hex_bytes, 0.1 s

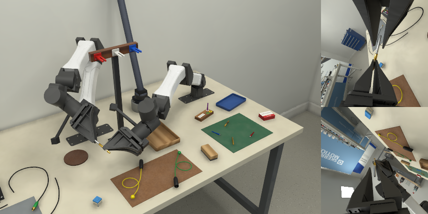R -237 657 885, 79 38 -49, 13 67 73, 20. L -190 673 866, -68 33 -65, -10 84 53, 6. Camera 824, -1 51 86, 100 1 0

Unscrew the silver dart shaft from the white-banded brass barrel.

7FE7D28097F57F99E2BB97FF800800800800800FFF
